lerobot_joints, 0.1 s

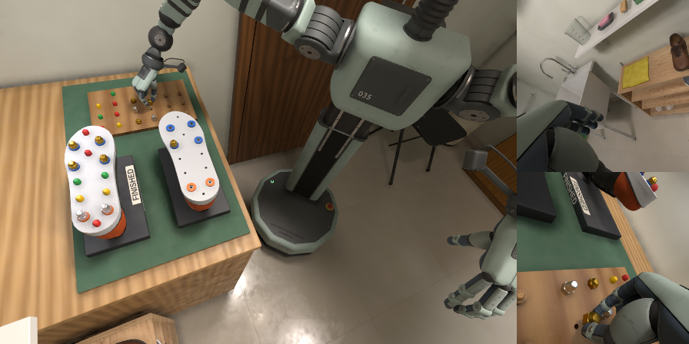R joints 146 63 -74 84 -52 -5 -48, 242 -660 67, 0 0 -100, 97 -25 0, 4, tips 13 28 105, 13 52 106, 5 38 53, -8 35 48. L joints 150 21 49 97 55 -18 -17, 545 135 380, 0 0 -100, -100 0 0, 81, tips 13 10 103, 18 -89 104, 3 -89 105, -11 -90 102. Torso joints 810. Base. Camera 750 -158 737, -53 -8 -84, -38 91 15
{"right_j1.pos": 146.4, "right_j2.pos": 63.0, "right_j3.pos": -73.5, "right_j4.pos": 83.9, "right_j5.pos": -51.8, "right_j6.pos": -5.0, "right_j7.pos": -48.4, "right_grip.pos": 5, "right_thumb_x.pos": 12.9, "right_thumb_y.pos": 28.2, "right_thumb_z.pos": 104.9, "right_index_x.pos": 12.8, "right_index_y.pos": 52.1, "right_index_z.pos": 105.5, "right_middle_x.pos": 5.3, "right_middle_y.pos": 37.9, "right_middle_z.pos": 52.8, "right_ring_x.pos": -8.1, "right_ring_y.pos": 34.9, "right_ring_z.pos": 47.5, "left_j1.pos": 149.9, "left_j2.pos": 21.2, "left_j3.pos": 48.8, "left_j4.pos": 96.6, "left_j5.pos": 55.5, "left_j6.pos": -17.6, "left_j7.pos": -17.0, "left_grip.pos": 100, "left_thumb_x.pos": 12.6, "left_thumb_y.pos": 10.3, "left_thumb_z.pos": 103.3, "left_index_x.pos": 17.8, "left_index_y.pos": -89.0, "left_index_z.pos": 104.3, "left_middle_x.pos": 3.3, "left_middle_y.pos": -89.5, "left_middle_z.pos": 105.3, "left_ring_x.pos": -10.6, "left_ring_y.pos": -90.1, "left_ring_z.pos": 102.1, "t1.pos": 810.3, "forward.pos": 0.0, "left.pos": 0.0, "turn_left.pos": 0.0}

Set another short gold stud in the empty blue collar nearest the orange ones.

{"right_j1.pos": 147.4, "right_j2.pos": 56.1, "right_j3.pos": -76.6, "right_j4.pos": 90.3, "right_j5.pos": -54.7, "right_j6.pos": -4.9, "right_j7.pos": -48.2, "right_grip.pos": 0, "right_thumb_x.pos": 13.8, "right_thumb_y.pos": 38.9, "right_thumb_z.pos": 102.0, "right_index_x.pos": 14.7, "right_index_y.pos": 42.6, "right_index_z.pos": 102.8, "right_middle_x.pos": 5.2, "right_middle_y.pos": 37.4, "right_middle_z.pos": 53.2, "right_ring_x.pos": -8.6, "right_ring_y.pos": 35.5, "right_ring_z.pos": 46.9, "left_j1.pos": 149.9, "left_j2.pos": 21.3, "left_j3.pos": 48.7, "left_j4.pos": 96.6, "left_j5.pos": 55.4, "left_j6.pos": -17.6, "left_j7.pos": -17.0, "left_grip.pos": 100, "left_thumb_x.pos": 12.6, "left_thumb_y.pos": 10.3, "left_thumb_z.pos": 103.3, "left_index_x.pos": 17.8, "left_index_y.pos": -89.0, "left_index_z.pos": 104.3, "left_middle_x.pos": 3.3, "left_middle_y.pos": -89.5, "left_middle_z.pos": 105.3, "left_ring_x.pos": -10.6, "left_ring_y.pos": -90.1, "left_ring_z.pos": 102.1, "t1.pos": 810.3, "forward.pos": 0.0, "left.pos": 0.0, "turn_left.pos": 0.0}
